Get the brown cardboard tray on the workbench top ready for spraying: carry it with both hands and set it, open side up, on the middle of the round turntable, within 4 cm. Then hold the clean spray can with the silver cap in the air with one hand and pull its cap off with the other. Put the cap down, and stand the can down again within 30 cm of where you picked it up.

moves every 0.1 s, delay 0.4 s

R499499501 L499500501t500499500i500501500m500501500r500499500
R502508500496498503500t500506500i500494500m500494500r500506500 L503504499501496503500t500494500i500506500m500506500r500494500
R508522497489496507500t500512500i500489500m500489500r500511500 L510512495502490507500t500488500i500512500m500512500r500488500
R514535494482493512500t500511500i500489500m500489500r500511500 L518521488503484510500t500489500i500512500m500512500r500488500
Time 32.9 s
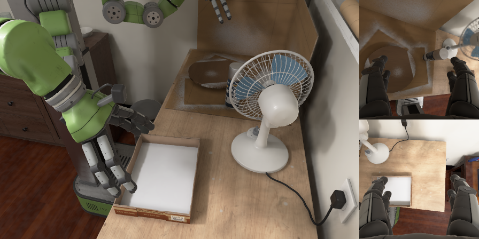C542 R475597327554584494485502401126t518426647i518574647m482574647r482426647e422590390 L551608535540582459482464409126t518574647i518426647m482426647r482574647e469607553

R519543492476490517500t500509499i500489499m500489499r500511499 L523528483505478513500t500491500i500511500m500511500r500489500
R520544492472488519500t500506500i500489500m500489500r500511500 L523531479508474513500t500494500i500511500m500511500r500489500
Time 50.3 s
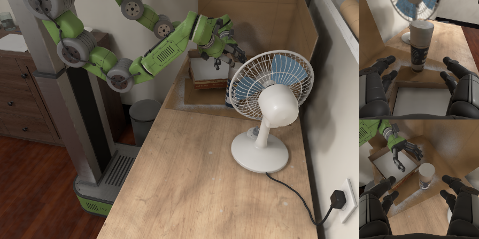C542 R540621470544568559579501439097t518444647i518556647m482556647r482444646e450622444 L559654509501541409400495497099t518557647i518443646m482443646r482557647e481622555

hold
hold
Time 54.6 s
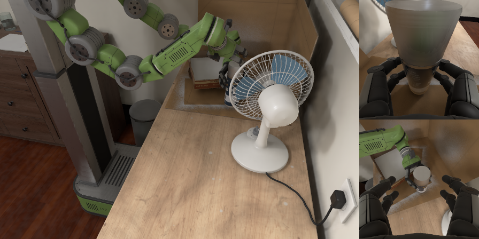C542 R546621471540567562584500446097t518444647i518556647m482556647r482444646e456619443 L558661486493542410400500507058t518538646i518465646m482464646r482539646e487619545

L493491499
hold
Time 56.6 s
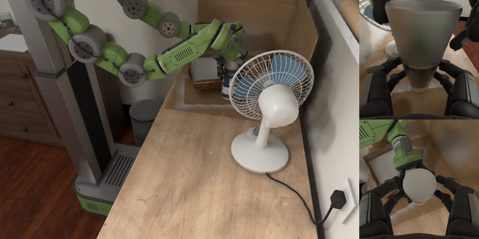C542 R553631484540568562584500446072t518454647i518542646m482542647r482458646e457620449 L554651485483542411402500519058t518538646i518465646m482464646r482539646e488616545

Rt500505500i500501500m500499500r500505500
Rt500505500i500501500r500500501
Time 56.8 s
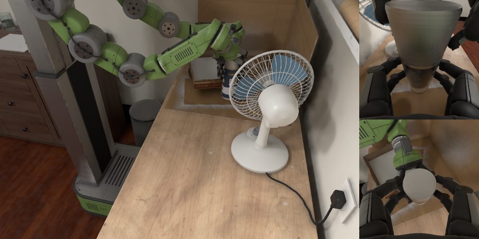C542 R553631483540567562584500446066t518457647i518539646m482539647r482461646e457620449 L554651485483542411402500519058t518538646i518465646m482464646r482539646e488616545

Rt500505500m500501500r500499500
Rt500501500
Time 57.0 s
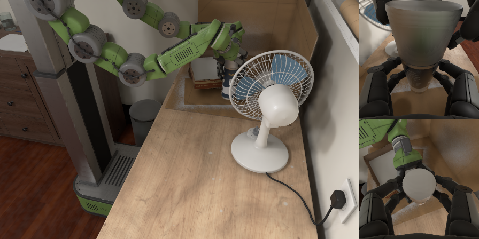C542 R553631483540567562584500446062t518460647i518537647m482537647r482464646e457620449 L554651485483542411402500519058t518538646i518465646m482464646r482539646e488616545

Rt500510498i500483497m500483497r500517496
Rt500521494i500467491m500467490r500532490
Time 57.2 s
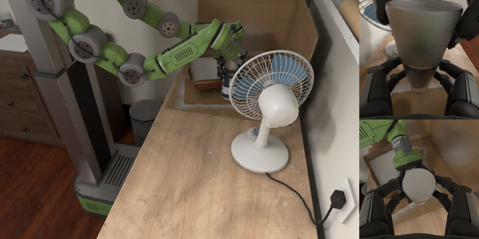C542 R553630483540567562584500446059t518463647i518538647m482537647r482465647e457620449 L554651485483542411402500519058t518538646i518465646m482464646r482539646e487616545

Rt500530490i500457484m500457483r500542483
Rm500458484r500541484
R498498500t500527491
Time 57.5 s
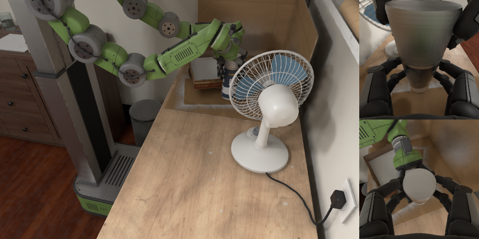C542 R553630483540567562584500446058t518464647i518538647m482538647r482464647e457620449 L554651485483542411402500519058t518538646i518465646m482464646r482539646e488616545

hold
L498498500
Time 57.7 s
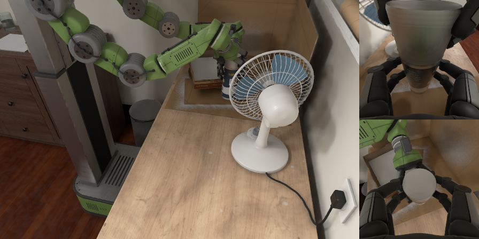C542 R553631483540568562584500446053t519466646i518536646m482535646r482467646e457620449 L554651485483542411402500519058t518538646i518465646m482464646r482539646e488616545

hold
hold
R498497500
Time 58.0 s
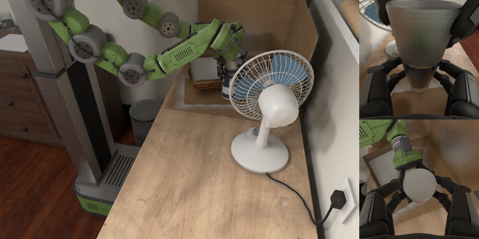C542 R553631483540568562584500446053t519467646i518536646m482535646r482467646e457620449 L554651485483542411402500518058t518538646i518465646m482464646r482539646e487616545

R498495500 L498500500
R498493500 L498501500
R499490500 L498502500
R499487500 L498504499
R498490499 L499502499
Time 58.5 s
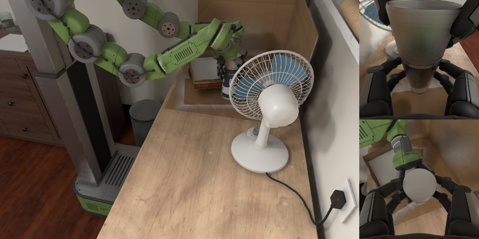C542 R553630483540568562584500446053t519467646i518536646m482535646r482467646e457620449 L554651485483542411402500518058t518538646i518465646m482464646r482539646e487617545

R498489499 L498502500
R498488499 L498502500
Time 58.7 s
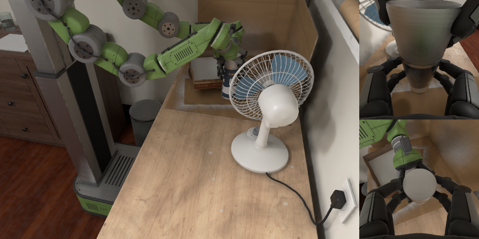C542 R553630484540568562584500446052t519467646i518536646m482535646r482468646e457620449 L554651485483542411402500518058t519538646i518465646m482464646r482539646e487616545

R498489499 L498502500
R498490499 L499502500
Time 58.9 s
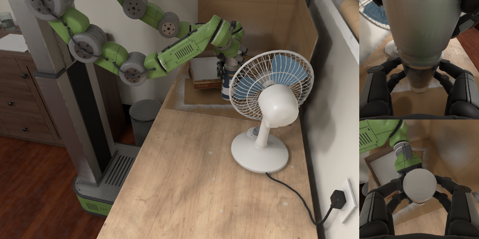C542 R553627484540567562584500446052t519468646i518536646m482535646r482468646e458619449 L554652485483542411402500519058t518538646i518465646m482464646r482539646e488616545

R498492500 L499501500
R499494500 L498500500
